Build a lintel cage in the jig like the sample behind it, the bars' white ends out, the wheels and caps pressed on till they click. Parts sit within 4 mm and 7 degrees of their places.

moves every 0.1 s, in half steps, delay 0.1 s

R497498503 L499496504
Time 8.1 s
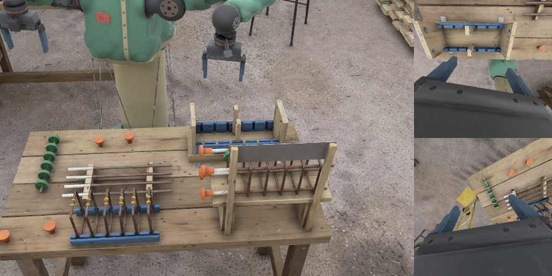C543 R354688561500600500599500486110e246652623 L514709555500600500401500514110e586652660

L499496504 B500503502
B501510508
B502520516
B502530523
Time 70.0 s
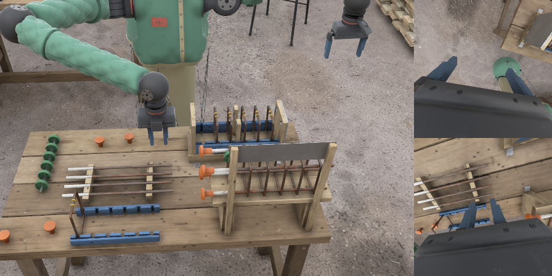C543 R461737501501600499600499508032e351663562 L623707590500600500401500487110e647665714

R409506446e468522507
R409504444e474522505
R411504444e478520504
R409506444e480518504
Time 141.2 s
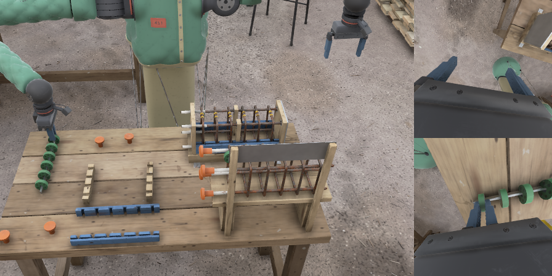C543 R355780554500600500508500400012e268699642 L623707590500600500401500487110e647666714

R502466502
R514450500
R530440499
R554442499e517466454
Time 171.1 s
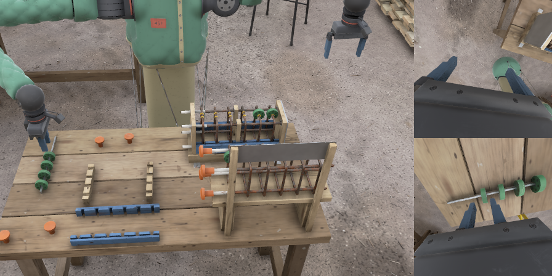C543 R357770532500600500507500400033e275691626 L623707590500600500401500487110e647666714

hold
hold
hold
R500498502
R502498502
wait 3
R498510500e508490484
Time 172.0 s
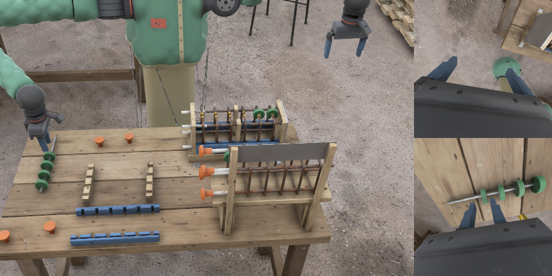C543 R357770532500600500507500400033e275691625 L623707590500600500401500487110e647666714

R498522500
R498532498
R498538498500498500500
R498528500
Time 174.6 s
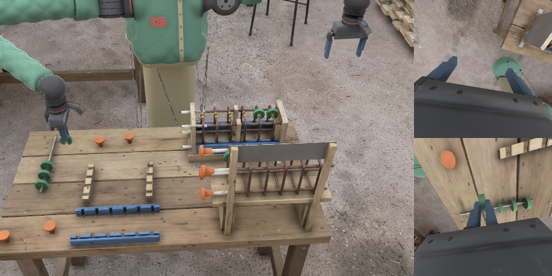C543 R379760534500600500508500400012e282683613 L623707590500600500401500487110e647666714

R598462514e553462435
R600462516e561466431
R596464516e563466435
R598464516e567466435
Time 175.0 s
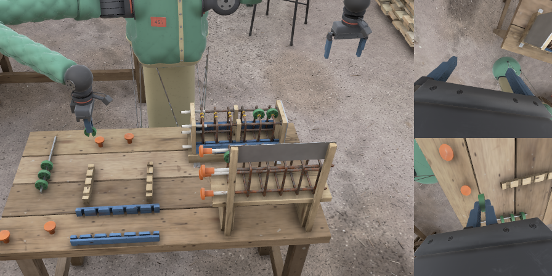C543 R401753537500600500508500400012e293675600 L623707590500600500401500487110e647666714

R598464514e573468435
R600462516e577466436
R596464516e579468440
R598462516e583466442
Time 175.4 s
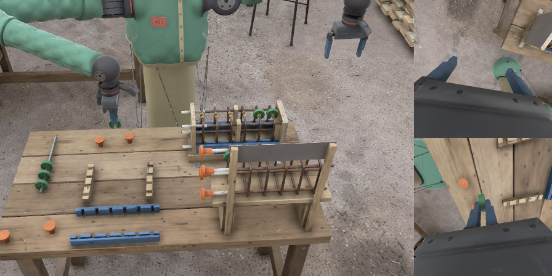C543 R423745540500600500508500400012e308667587 L623708590500600500401500487110e647666714

R598462514e587468444
R596464516e587474448
R598466514e591474450
R598470514e595476454
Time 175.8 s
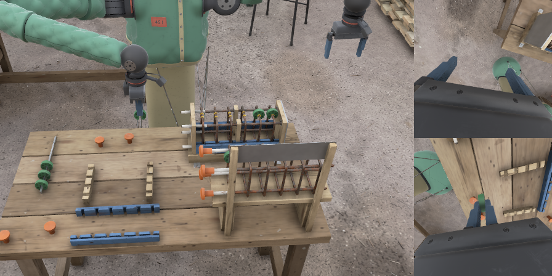C543 R446737543500600500508500400012e326659576 L623707590500600500401500487110e647666714

R598474514e597480456
R602476514e603482458
R602482514e605486460
R604488514e605490464
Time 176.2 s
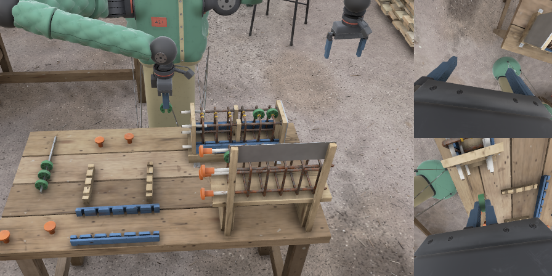C543 R468732545500600500508500400012e346653567 L623707590500600500401500487110e647665714

R604492512e609496466
R602494512e609500470
R602496512e612502474
R604496512e612504480
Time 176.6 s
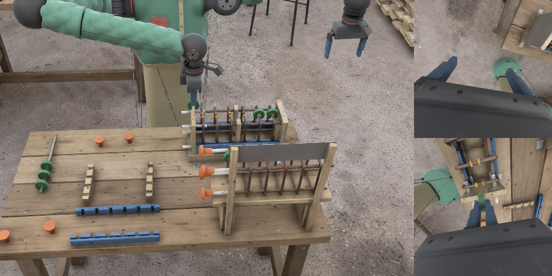C543 R492730548500600500508500400012e368650561 L623707590500600500401500487110e647665714

R602496512e612508484
R600496512e610510488
R598498510e610512490
R590502510e602516494
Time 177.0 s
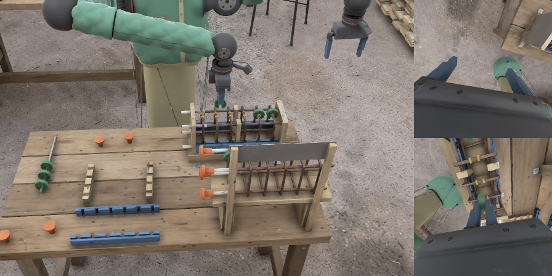C543 R516730550500600500508500400012e391650558 L623707590500600500401500487110e647665714

R570508509
R550512507
R526512505
R512512504
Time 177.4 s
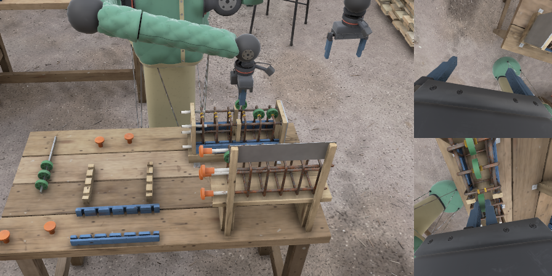C543 R532732551500600500508500400012e408652557 L623708590500600500401500487110e647665714

R504508502
R500504502
R498502502
hold
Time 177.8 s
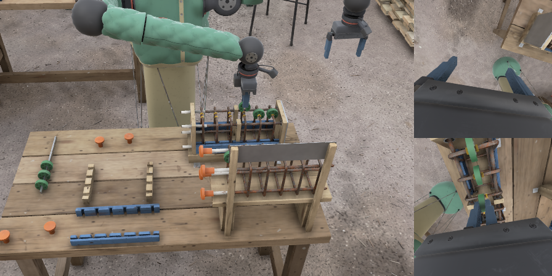C543 R534735552500600500508500400012e410653557 L623707590500600500401500487110e647665714

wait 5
R496496502
hold
hold
hold
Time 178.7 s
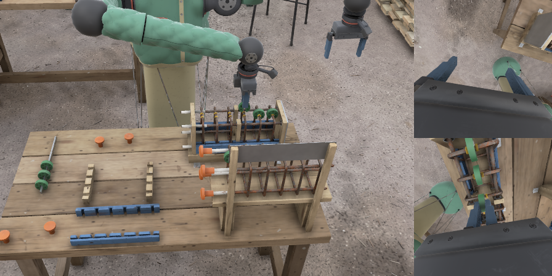C543 R534735552500600500508500400012e410653557 L623707590500600500401500487110e647665714

R498502502
R498508502
R498514502
R498516502
R498516502
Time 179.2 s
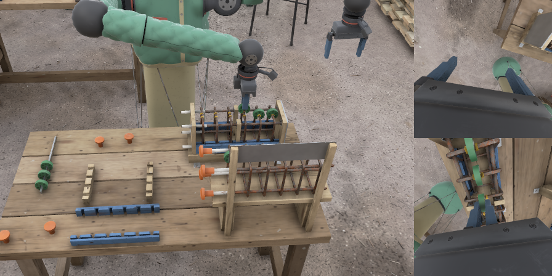C543 R534737552500600500508500400012e410655557 L623707590500600500401500487110e647665714

R496514502
R496510502
R496506500
R498502500
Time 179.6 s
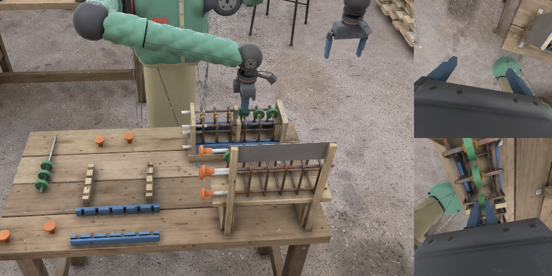C543 R534741552500600500508500400012e410656556 L623707590500600500401500487110e647665714

R498500502
hold
hold
hold
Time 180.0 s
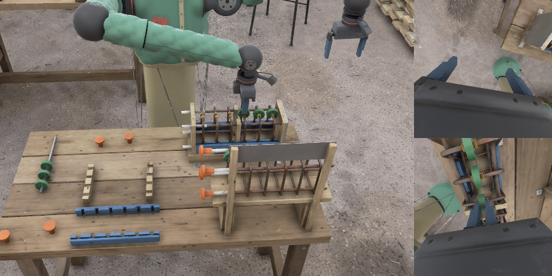C543 R534742552500600500508500400012e410657556 L623707590500600500401500487110e647665714

R498504502
R498510502
R498516502
R498516502
R496520502
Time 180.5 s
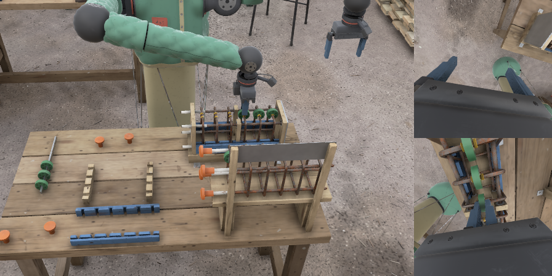C543 R534743552500600500508500400012e411658555 L623707590500600500401500487110e647665714

R496524502
hold
R496526502
hold
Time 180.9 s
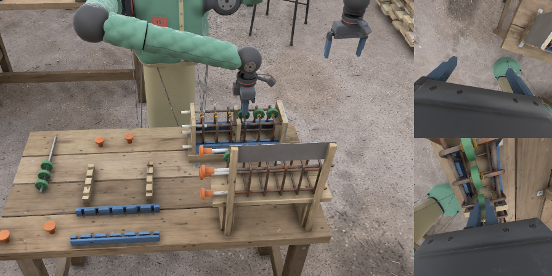C543 R534743551501600500508500400012e411658555 L623707591500600500401500487110e647665714

R496524502
R496518502
R496510502
R496506502
R496502502
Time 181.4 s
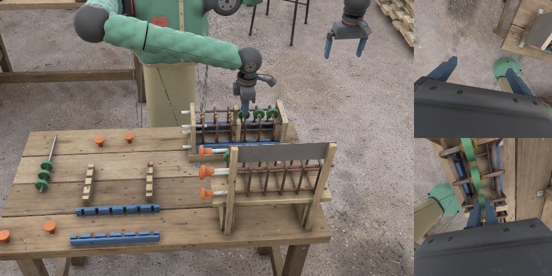C543 R535743552501600500508500400012e411659555 L623708590500600500401500487110e647665714

R494500502
hold
R496498502
hold
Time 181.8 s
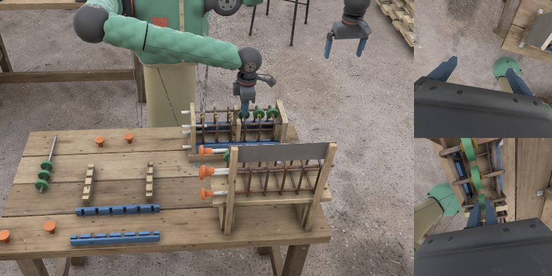C543 R534743551501600500508500400012e410658555 L623707590500600500401500487110e647665714

hold
R496498502500500502517
hold
hold
hold
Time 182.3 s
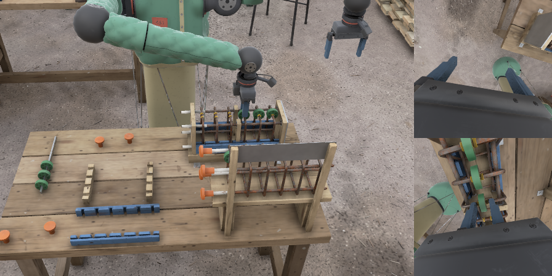C543 R534744551500600500508500400029e410658555 L623707590500600500401500487110e647665714

R498490502e512498502
R496476502
R482464500
R460458499
